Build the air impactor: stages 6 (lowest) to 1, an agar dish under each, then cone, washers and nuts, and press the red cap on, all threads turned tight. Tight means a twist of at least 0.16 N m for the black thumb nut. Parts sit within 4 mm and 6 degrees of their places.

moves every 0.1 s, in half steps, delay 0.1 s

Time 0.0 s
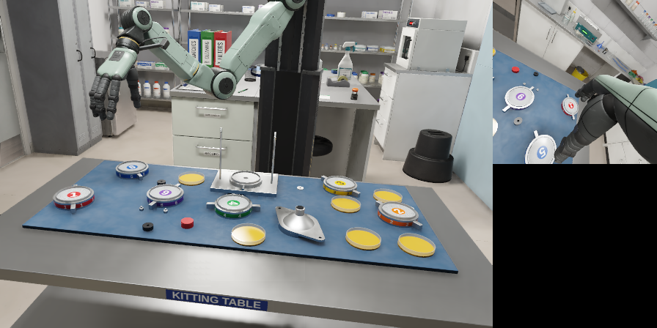C523 R416570510500600500469500405115t519487648i527625649m505626650r484626645e479563579

hold
B501500496
B503500486
B505500471
R496500501 B508500459
B509500451
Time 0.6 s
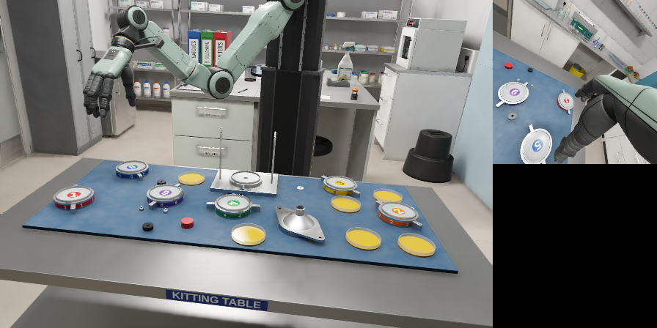C523 R408570516500600500463500407115t519487648i527625649m505626650r484626645e476563581

B510499446
R501500502 B510499445
B510500449
B509500457
B507500467
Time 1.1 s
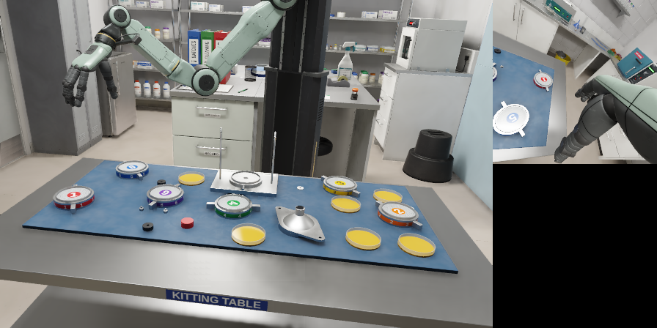C523 R384570540500600500445500416115t519487648i527625649m505626650r484626645e464562590

R501500497 B504500479
hold
R503498498
hold
hold
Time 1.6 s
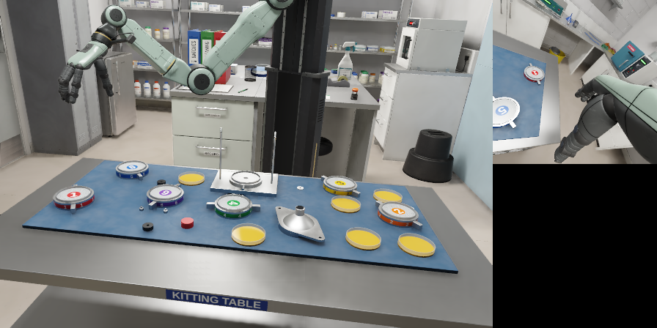C523 R379570547500600500441500419115t519487648i527625649m505626650r484626645e460562594

hold
hold
hold
hold
E512497
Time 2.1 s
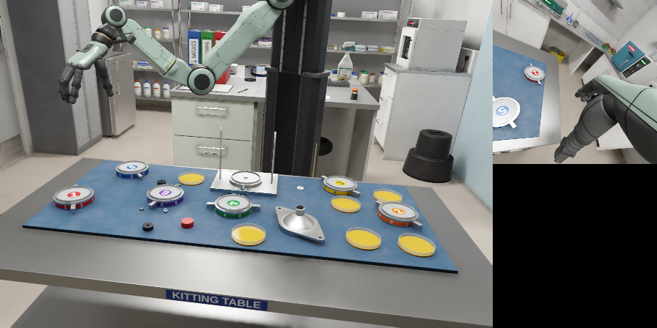C523 R379570547500600500441500419115t519487648i527625649m505626650r484626645e460562594

E535491
E557484
E564482
E548487
hold
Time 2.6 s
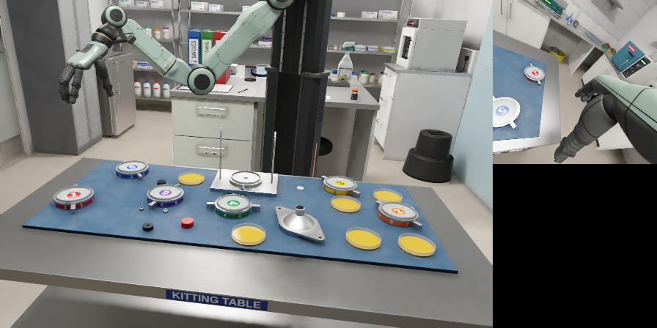C523 R379570547500600500441500419115t519487648i527625649m505626650r484626645e460562594

hold
hold
hold
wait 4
Ri501500500m501500500r500482501
Ri503500500m502500500r500449490
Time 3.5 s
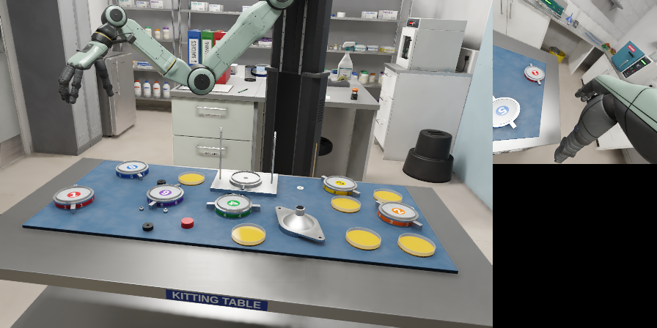C523 R379570547500600500441500419115t519487648i527625649m505626650r484626646e460562594

Rm503500500r502426457
Rr503443438
Rr503475447
hold
Rr500501492
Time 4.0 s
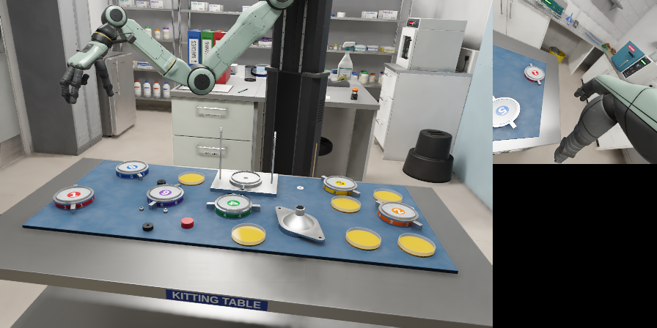C523 R379570547500600500441500419115t519487647i530625649m508626650r487548584e460562594

R502500500t500501500i500496501m500499500
R513506495500498500500t500504501i500493501m500496500
R528512489500494500500t500507501i501490501m500492500
R551522481500488500500t500508501i501490500m500490500
R572530474500482500500t500506500i500497499m500489500
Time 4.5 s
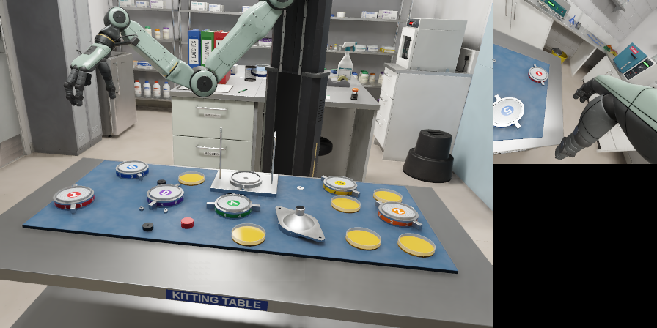C523 R383572545500600500444500417106t520492649i531616650m508620650r486549580e462564594

R585536468500478500500t500505500i500497500m500495500
R590538465500474500500t500505500i500499500m500496500
R590540465500470498500t500503500i500497500
R590540465500468498500t500509501i500495500m500495500r500500497
R590540465500468498500t500501500i500501500m500499500r500500499
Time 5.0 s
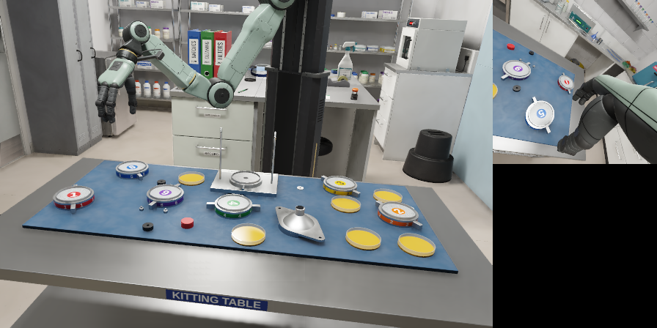C523 R407582536499600500465500406091t520500649i531610650m508611650r486549580e477574593

R590540465501466498500i500501500m500501500
R591540467501466498500i500502500m500502500r500500502
R591540467500466498500r500500501
R590538465498468499500
R590538465500468498500
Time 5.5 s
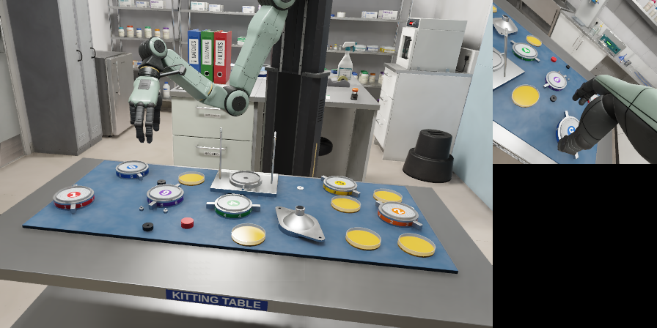C523 R433593526499600500497500400091t520501649i531611650m508611650r486549580e491581593

R590540465500470498500
R590540465500472498500
R585538468500476500500
R577536470500478500500
R553536480500484498500
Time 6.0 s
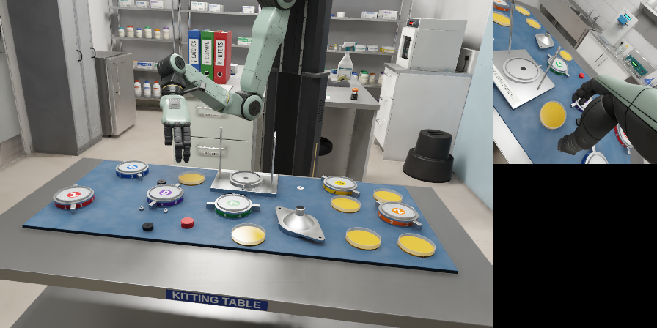C523 R457604517499600501523501403091t520501649i531611650m508611650r486549580e503585594

R527534491500492498500
R507522496498496499500
hold
hold
hold
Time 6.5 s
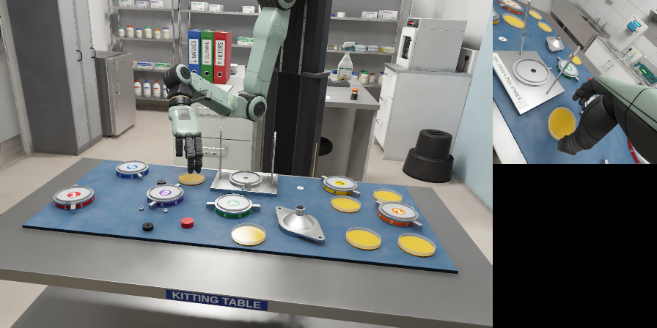C523 R463610515500600500530500405091t520501649i531611650m508611650r486549580e507586596

R500512500
R500526500
R500536500
R500540500
R500534500
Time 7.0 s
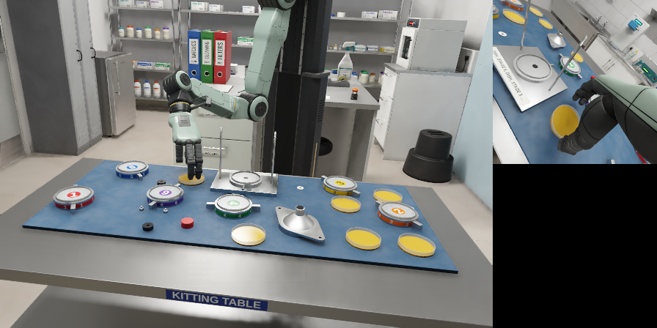C523 R463616515500600500530500404091t520501649i531611650m508611650r486549580e509586597

R500524500
R500518500
R500516500
hold
hold
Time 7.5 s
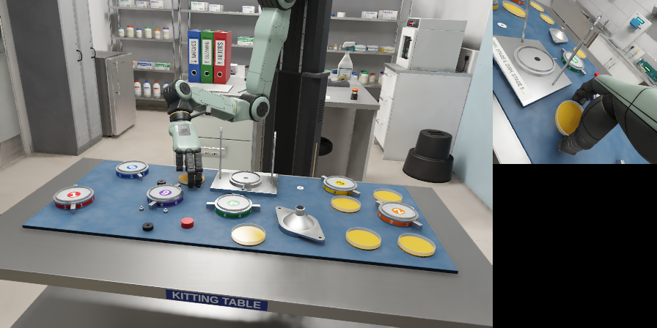C523 R463622515500600500530500404090t520501649i531611650m508611650r486549580e510587598

R500498500t500502500i500499500m500498500
R500494500t500505500i500495500m500495500
Rm500495500
Rt500505500i500495500m500495500
Rt500505500i500495500m500495500
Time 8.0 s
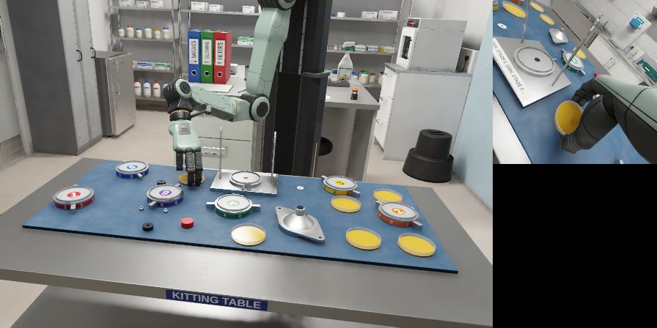C523 R463621515500600500530500404082t520505649i531606650m508606650r486549580e510587598

Ri500495500m500495500
Rt500504500i500495500m500495500
Rt500501500i500499500m500499500
Rt500506500i500499500m500499500r500500498
Rr500500496
Rt500507500i500498500m500498500
